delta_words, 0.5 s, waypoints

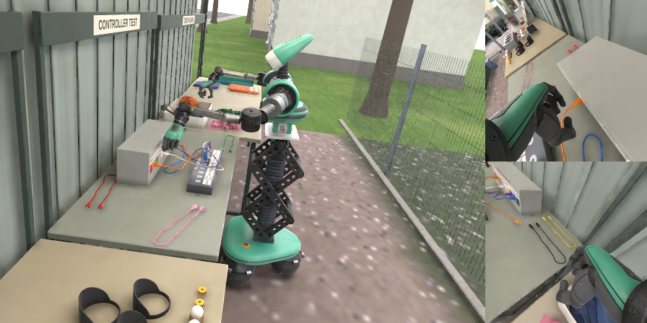R -176 611 2668, 14 96 -26, -89 1 -46, 16, tips 17 25 107, 17 68 108, 6 44 75, -10 41 66, -21 39 60. L -284 682 1776, -17 98 12, 18 -8 98, 12, tips 17 -28 106, 17 -67 107, 6 -43 74, -10 -40 66, -21 -39 60. Base. Camera 1646, 5 36 93, 99 -13 0

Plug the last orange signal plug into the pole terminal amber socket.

R right 0 close 1t499500500i500500500m500500501r500500500l500500499 L right 46 up 45 away 184 cw 24 tipleft 2 open 2t500502500i500499500m500500500r500500500l500500500 B500500500
